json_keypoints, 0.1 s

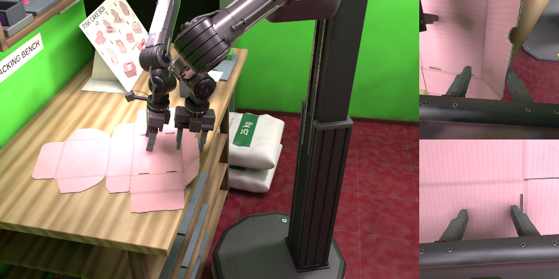R 451 -43 847, 27 -1 -96, -2 -100 0, 69. L 333 76 895, 18 -1 -98, -98 5 -18, 57. Base. Camera 434 1208 1710, -11 -81 -57, -99 15 -2
{"right": {"points": [418.0, -42.8, 962.3, 451.6, 1.2, 846.9, 449.9, -88.1, 846.9]}, "left": {"points": [311.5, 77.8, 1013.2, 295.2, 78.1, 888.2, 370.6, 73.9, 902.0]}, "base": [0.0, 0.0, 0.000]}

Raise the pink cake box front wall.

{"right": {"points": [414.8, -44.8, 950.2, 445.9, -0.5, 834.0, 445.6, -90.5, 834.5]}, "left": {"points": [345.8, 84.8, 1023.5, 324.5, 86.1, 899.5, 399.4, 82.0, 909.7]}, "base": [0.1, -0.1, 0.000]}
